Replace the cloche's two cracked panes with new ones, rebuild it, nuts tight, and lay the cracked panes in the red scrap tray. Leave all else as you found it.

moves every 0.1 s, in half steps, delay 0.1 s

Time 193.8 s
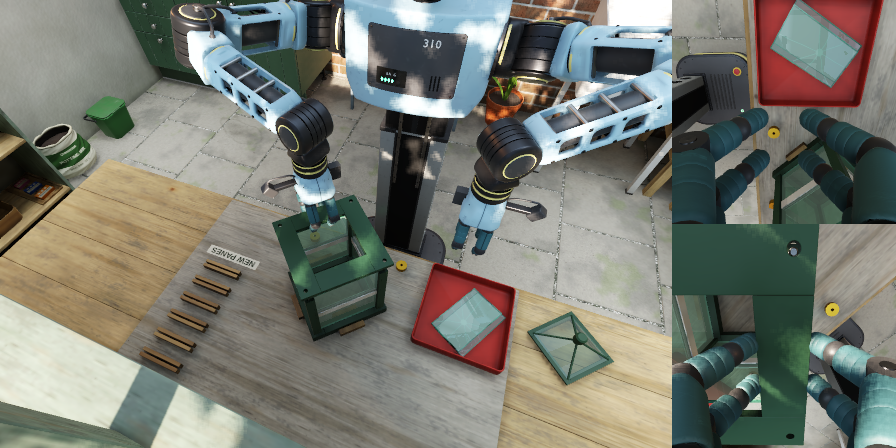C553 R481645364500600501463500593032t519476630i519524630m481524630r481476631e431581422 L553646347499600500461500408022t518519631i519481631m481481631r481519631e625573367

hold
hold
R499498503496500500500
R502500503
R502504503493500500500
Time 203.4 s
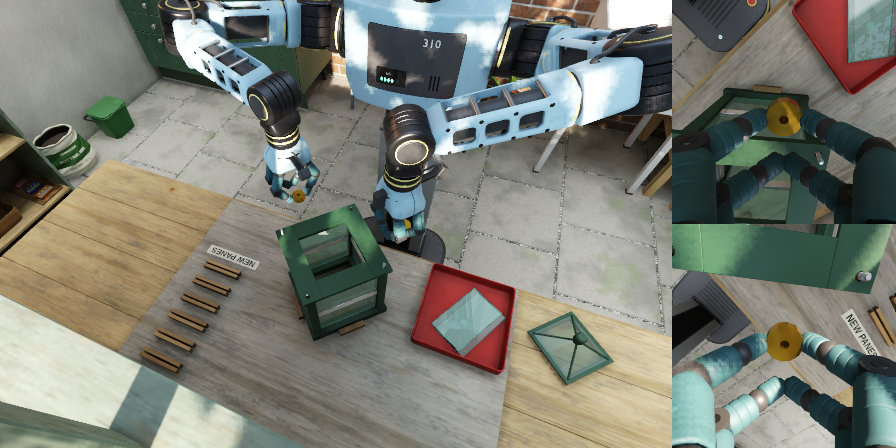C553 R468641378500600500420501440019t519483630i519518630m481506626r481494626e421584437 L517639349500600500556500417020t518518630i519482631m481494627r481506626e591569360

R468464438497400499500 L476462435499402498500
R469466439497400499500 L478466439497408499500
R470468441497402499500 L480484447497420499500
R472474445498408501500 L484502456498434501500
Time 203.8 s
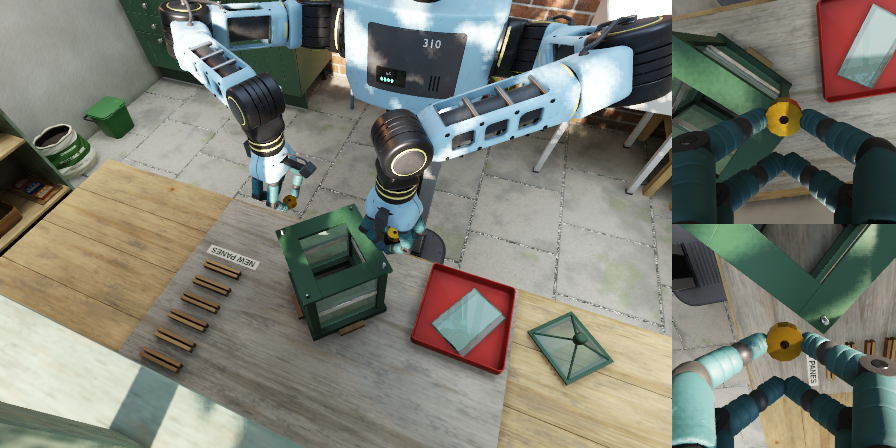C553 R463635368501600500460501408019t519483630i519518630m481506626r481494626e423584433 L514634338501600500589499455020t518518630i519482631m481494627r481506626e585567361

R476490451498420501500 L489526469498452501500
R481508460498434501500 L495542480498468501500
R487530473498452501500 L498550489498482501500
R493544483498468501500 L500546496
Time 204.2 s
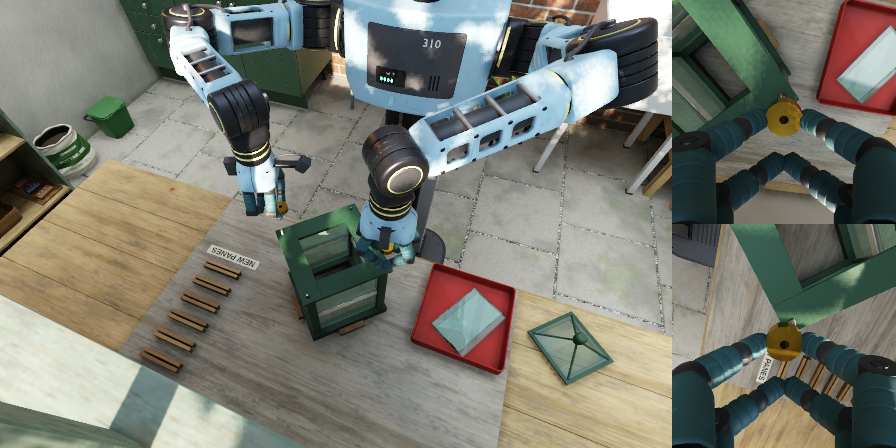C553 R459634360501600500501500400019t519483630i519518630m481506626r481494626e426585429 L512638333501600500598499479020t518518630i519482631m481494627r481506626e582569361

R496548493500480500500e505514488 L500532500500496500500
R498546497 L501518502
R500532500
hold
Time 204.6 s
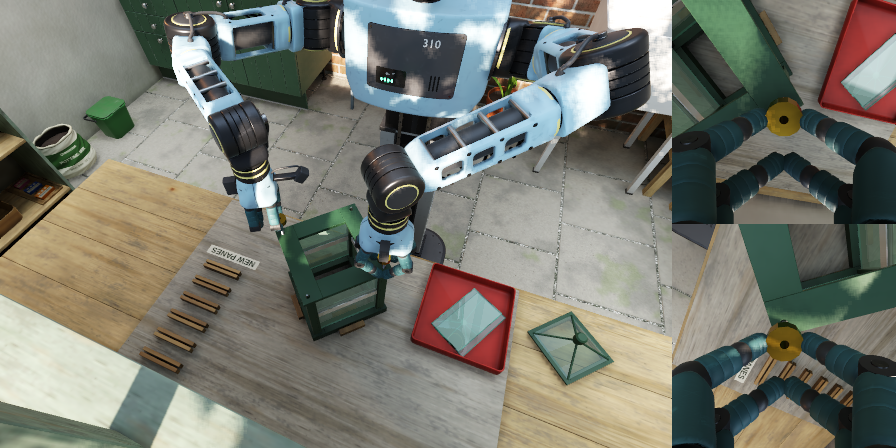C553 R458642358501600501512501401019t519483630i519518630m481506626r481494626e426587428 L511643333501600500598499482020t518518630i519482631m481494627r481506626e581571360

R503506501498500501500
hold
hold
R502498503
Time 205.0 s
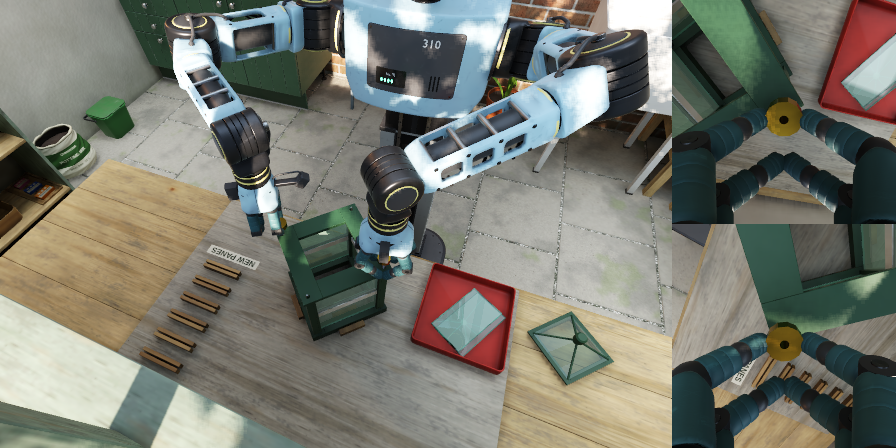C553 R458643358500600500513500401019t519483630i519518630m481506626r481494626e426587428 L511643333501600500598499482020t518518630i519482631m481494627r481506626e581571360

hold
Rt500510497i500481492
hold
R503500501500498500500 L504498502500496500500
R501502502500494500500 L504500502500494500500
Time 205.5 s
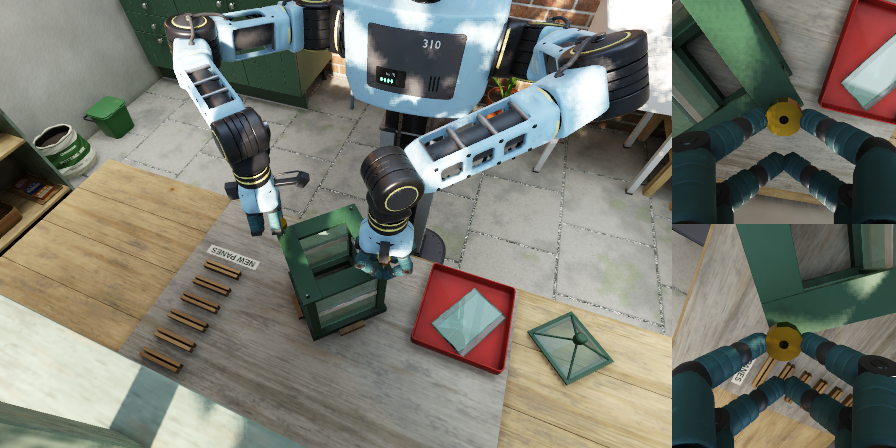C553 R458643358500600500513500401020t519482630i519518630m481506626r481494626e426587428 L511643333501600500598499482020t518518630i519482631m481494627r481506626e581571360

R501504502500492500500 L504500502498492501500
R501506502500492500500 L504502502498492501500
R502508503 L504500502499492503500
R502512503 L505502504501492502500
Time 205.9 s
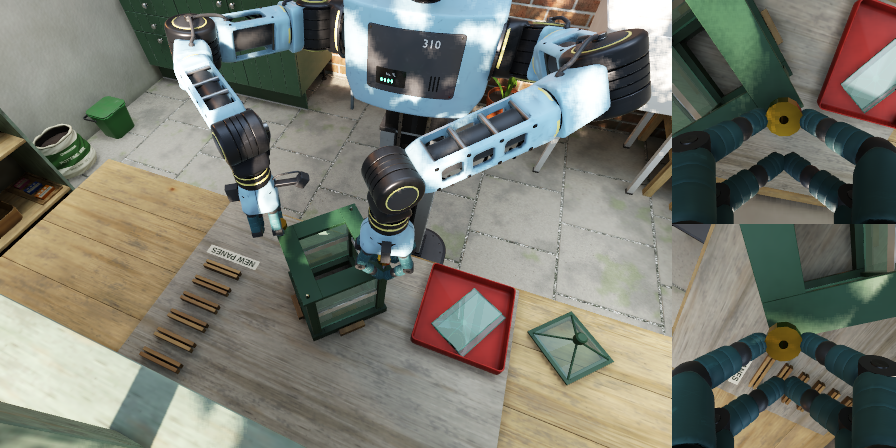C553 R458644358500600500517500401020t519482630i519518630m481506626r481494626e426588428 L512643333500600500599499486020t518518630i519482631m481494627r481506626e582571360

R502514503 L505502504501490502500
R501514502 L504504502500492500500
R501514502 L504506502
R501512502 L504510502500496500500
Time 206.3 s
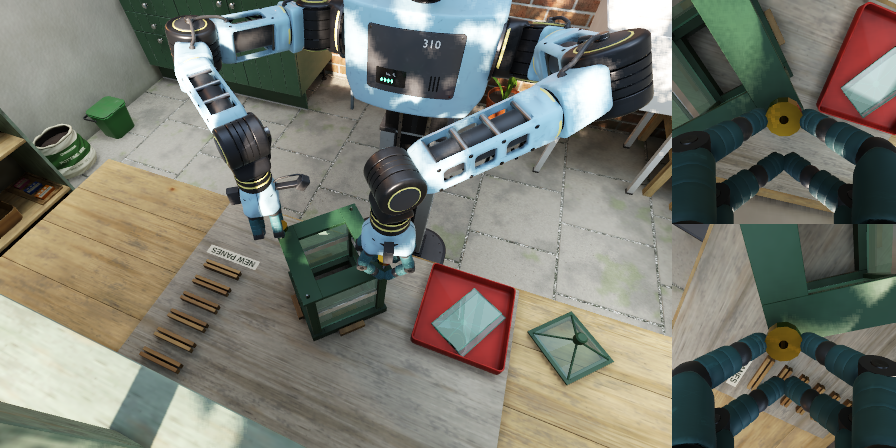C553 R458646358500600500517500401020t519482630i519518630m481506626r481494626e425589428 L512644333500600500600500491020t518518630i519482631m481494627r481506626e582571360

R504510502 L504512502
R504504502 L504514502
L503514501
L503514501
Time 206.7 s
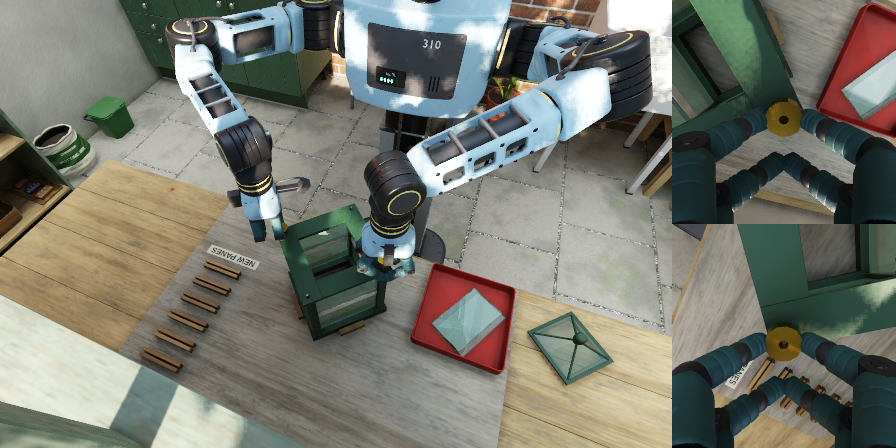C553 R458648358500600500517500401020t519482630i519518630m481506626r481494626e425589428 L512646333500600500600500492020t518518630i519482631m481494627r481506626e582572360

L501512502
hold
hold
hold
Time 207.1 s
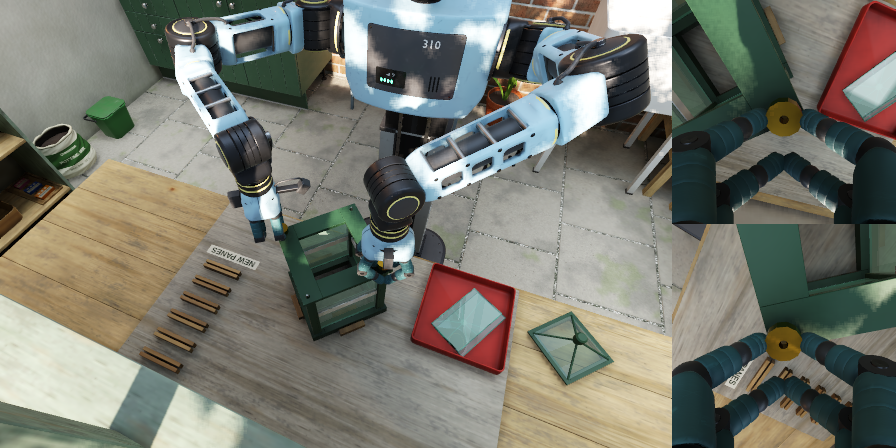C553 R458648358500600500517500401020t519482630i519518630m481506626r481494626e425589428 L512647333500600500600500492020t518518630i519482631m481494627r481506626e582573359

hold
R502498511500546500500 L496498505498548501500
R504498519500594500500 L489498509498594501500
R507498524500636500500 L482500513500636500500
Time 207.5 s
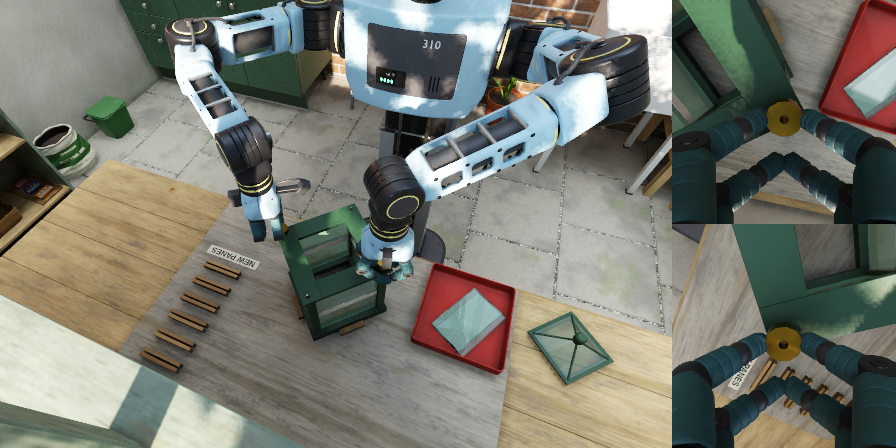C553 R458648359500600500500500400020t518482630i519518630m481506626r481494626e425589428 L511647333500600500597500475020t518518630i519482631m481494627r481506626e582573359

R511498526500654500500e496488509 L482500517500654500500
R514498524500660500500e499488505 L484500521500660500500
R519498521501662502500 L489500525500662500500
R524498516501662502500 L495500526500662500500
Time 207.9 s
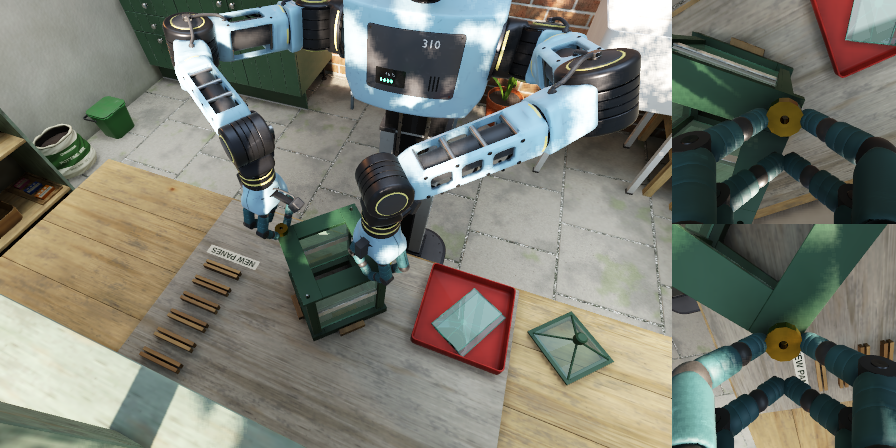C553 R459648362500600500428500431019t518482630i519518630m481506626r481494626e424588430 L508648335500600500548500412019t518518630i519482631m481494627r481506626e581577358

R525498511500664500500 L500500528500662500500e501514495
R526498505500664500500 L505500527500662500500
R528498500500664500500 L511498526500662500500
R526498494500664500500e513486483 L514498524500664500500
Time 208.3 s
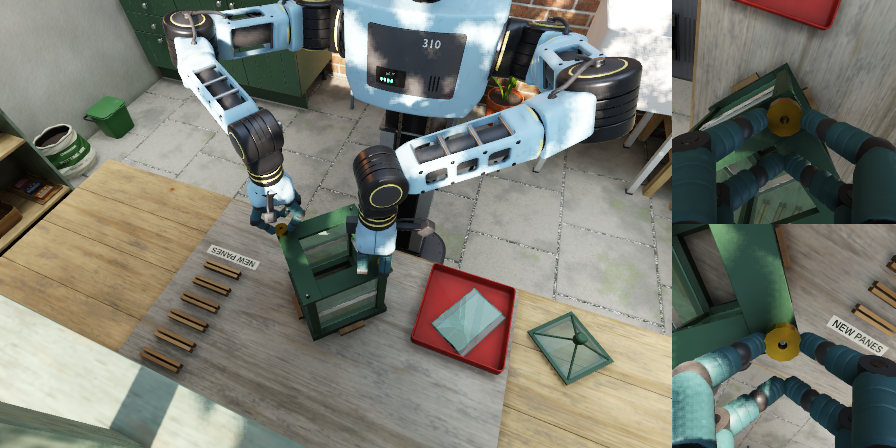C553 R463648364500600500400500509019t518482630i519517630m481506626r481494626e425587430 L508648339500600500466500406020t518518630i519482631m481494627r481506626e582579357

R524498490500664500500 L519500521500664500500
R521498485500664500500 L524500516500664500500
R518498480500664500500 L526500513500662500500
R512498477500664500500 L526500505502662499500
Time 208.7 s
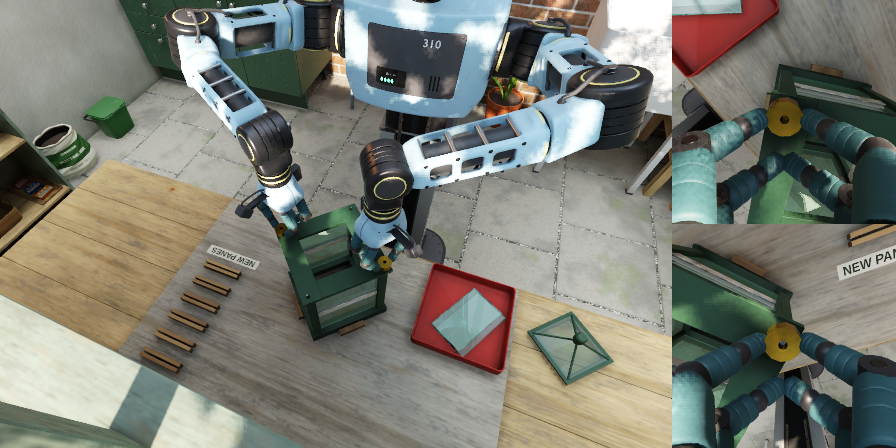C553 R466648362501600500441500581019t518482630i519517630m481506626r481494626e427585427 L511648342500600500407500464020t518518630i519482631m481494627r481506626e586581356

R506498475501664502500 L526500501502662499500e525512495
R501498474501664502500 L526498494500662500500e523510496
R495498475501664502500 L524498490500662500500e521508497
R490498478499664503500 L521498485500664500500
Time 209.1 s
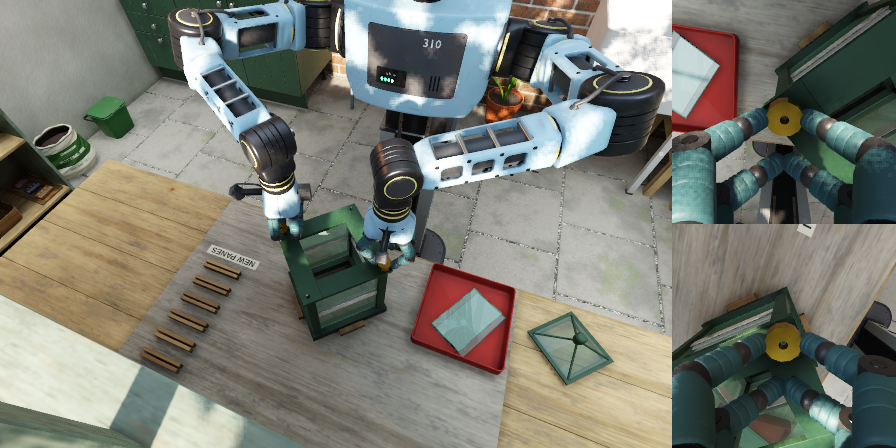C553 R467648358501600500523499597019t518482630i519517630m481506626r481494626e429584424 L515648342500600500411500546020t518518630i519482631m481494627r481506626e589583355

R484498481499662503500e511486491 L517498481500664500500
R479498484499662503500e509488492 L513498479500664500500
R477498488500662500500e507486496 L507498477500662500500
R474498495500664500500 L502498476500662500500
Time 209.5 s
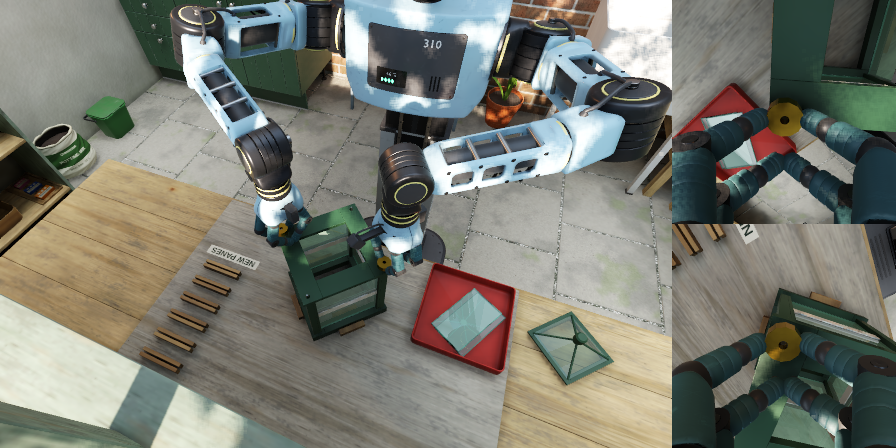C553 R465648355500600500588500547019t518482630i519517630m481506626r481494626e431582423 L517648338501600500477500597019t518518630i519482631m481494627r481506626e592585355

R474498499500664500500 L496498477500662500500
R474498506500664500500 L490498478500664500500
R476498510500656500500 L487498482500656500500
R483498510500616500500 L488498488500616500500
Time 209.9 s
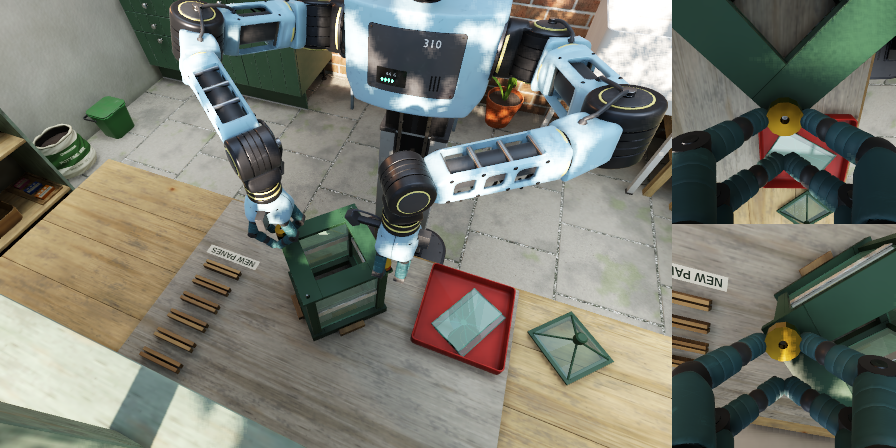C553 R461648354500600500594500465019t518482630i519517630m481506626r481494626e430580424 L516648334501600500557500582019t518518630i519483631m481494627r481506626e590588354

L493498495500570500500
hold
hold
R500498504500504500500
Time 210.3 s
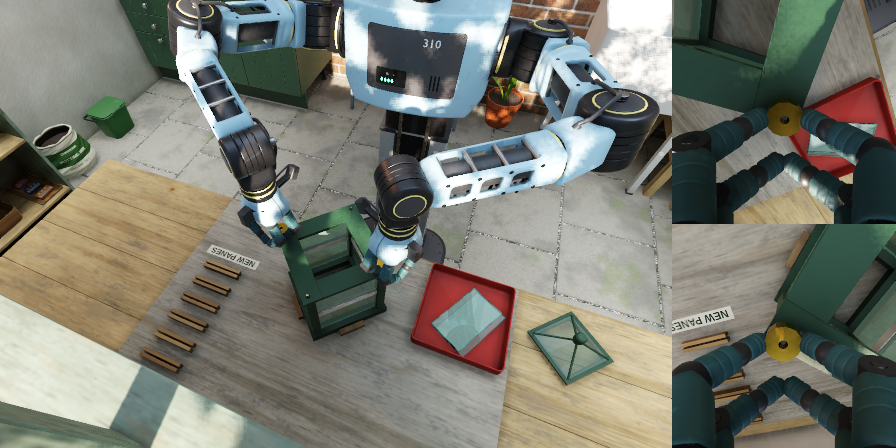C553 R460648355500600500579500439019t518482630i519517630m481506626r481494626e430580425 L515648333501600500579499561019t518518630i519482631m481494627r481506626e589589354

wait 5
R500496504 L500498504
R499496505
hold
hold
R500498504500494500500t500509497i499486494m500496498r500504498 L501498506498496501500t500490497i500515495m500505498r500495498
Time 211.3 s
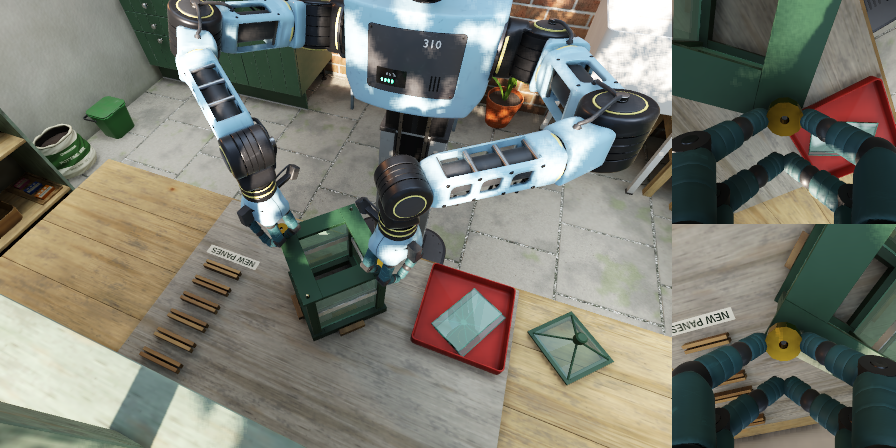C553 R460648355500600500579500438019t518482630i519518630m481506626r481494626e429580425 L515648333501600500579499561019t518518630i519482631m481494627r481506626e589589354

R502498503500482500500t500503499i500495498m500499499r500501499 L502498508498482501500t500497499i500505498m500502499r500498499
R508498502500442500500t500499500i500501500m500501500r500499500 L507498512500442500500t500501500i500499500m500499500r500501500
R515498498500400500500t500496500i500503500m500503500r500497500e508504486 L510498517500400500500t500503500i500497500m500497500r500503500e509490504
R522498499500366500500t500494500i500504500m500505501r500495501 L511498523500366500500t500505500i500495500m500495500r500505500e508486502
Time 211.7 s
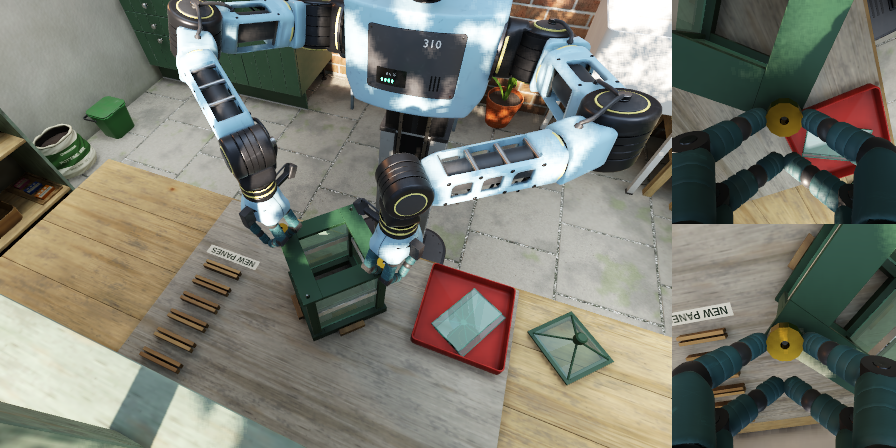C553 R460648355500600500590500457024t518481630i519521631m481508627r481492627e430580425 L516648334500600500564500577024t518520631i519480631m481493627r481508627e590588354

R525498499500348500500t500493500i500505500m500512503r500488503 L511498526500350500500t500507500i500494499m500488502r500512502e508484502
R525498504500342500500t500496500i500505500m500513503r500487503 L506498526500342500500i500494499m500486503r500513503
R526498508500340500500i500502500m500512503r500488503 L502498527500340500500t500502500i500497500m500488503r500512503
R523498512500338500500m500508502r500492502 L496498525500338500500i500500501m500492503r500508503
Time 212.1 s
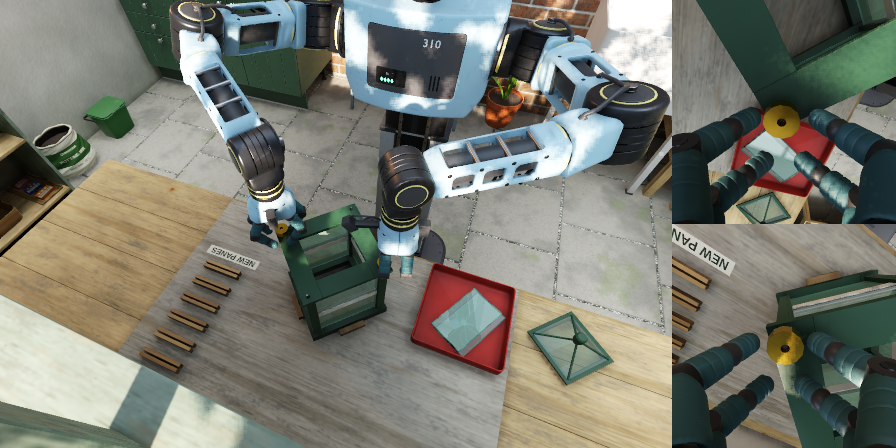C553 R464648355500600500594500535035t518475630i519526631m481519629r481481629e431581423 L517648338501600500490500599036t518526631i519474630m481480629r481519629e591586355

R522498517500338500500t500500501m500505502r500495502 L492498526500338500500m500495502r500505502
R518498522499338498500m500503501r500497501 L486498524500338500500r500503501e484484505
R512498525499338498500 L483498519500338500500
R509498527499338498500e489506513 L480498514500338500500
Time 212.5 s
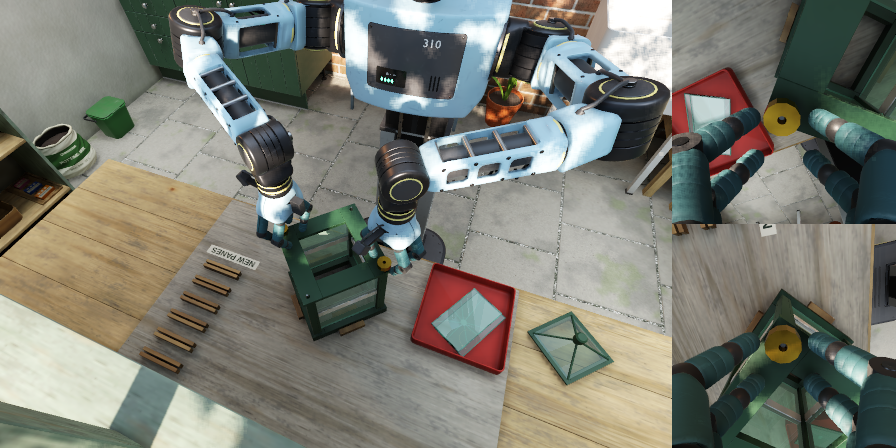C553 R467648358500600500536500593035t518475631i519526631m481524631r481476631e429584424 L515648341501600501419500558034t518526631i519475631m481476631r481524631e590584355

R502498527500338500500m500501500r500499500 L477498509498338501500m500499500r500501500
R496498525500340500500 L477500504498338501500
R492500526500340500500 L477500500500338500500
R488500523500340500500 L478498494500338500500
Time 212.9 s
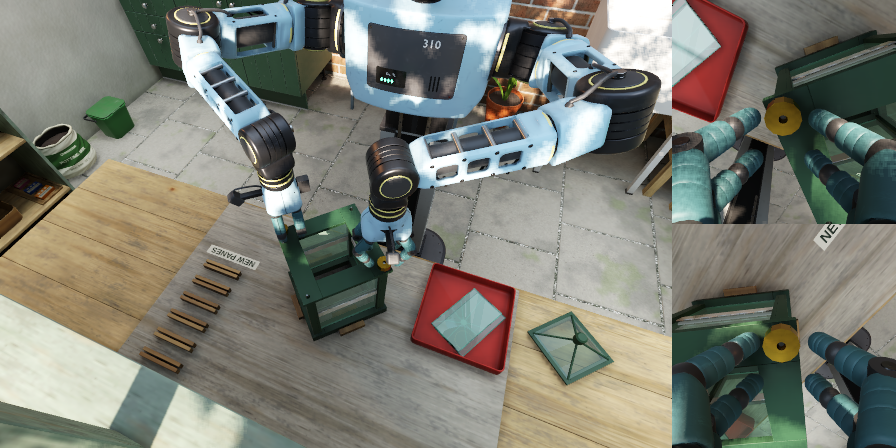C553 R466648361500600500454500589035t518475631i519526631m481525631r481475631e427585427 L511648342500600500403500478034t518525631i519475631m481475631r481525631e586582356

R484500521500338500500 L480498489500338500500e470486508
R481498516500338500500 L482498485500338500500e473484509
R478498510500338500500 L487498482500338500500
R477498504500338500500e493504511 L492498479500340500500
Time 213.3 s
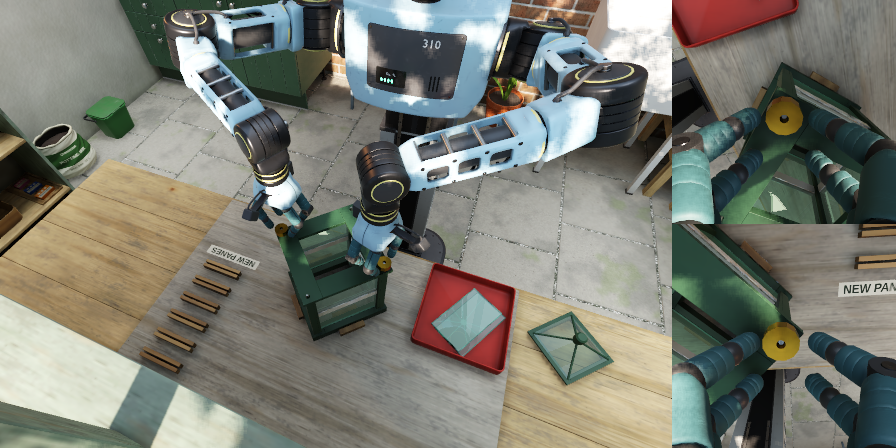C553 R464648364500600500403500524035t518475631i519526631m481525631r481475631e425587430 L508648340500600501452501412034t518525631i519475631m481475631r481525631e582579357

R477498500500338500500 L499500478500340500500
R478500494500338500500 L503500477500340500500
R481500491500338500500 L507498477499338498500
R483500487500338500500 L513498479499338498500
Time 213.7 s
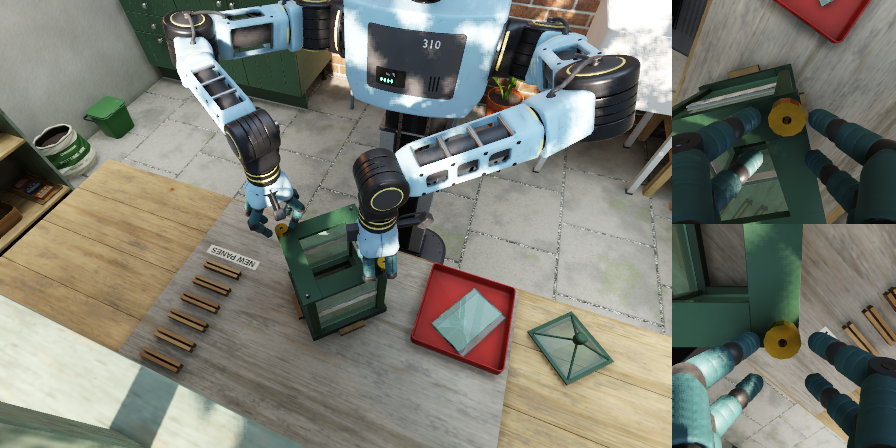C553 R460648363500600500418500443035t518475631i519526631m481525631r481475631e424588431 L508648336500600500534501406034t518525631i519475631m481475631r481525631e580577358

R485498483500338500500 L518498480499338498500
R491498480500338500500e509506483 L521498485498338501500
R496498477500346500500e511504480 L523498489498346501500e507474508
R500498484500386500500 L520500495500386500500
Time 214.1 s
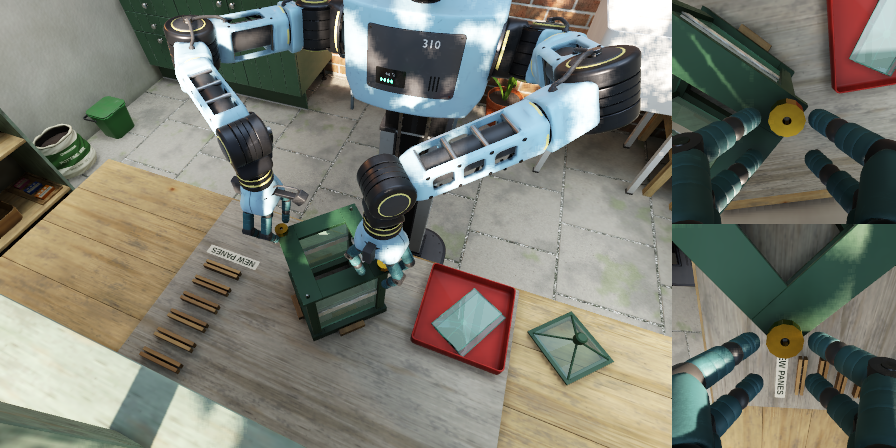C553 R458648360500600500487500401035t518475631i519526631m481525631r481475631e425589429 L510648333500600500593500463034t518525631i519475631m481475631r481525631e581574359

R501498490500432500500 L513498499500432500500
hold
hold
hold
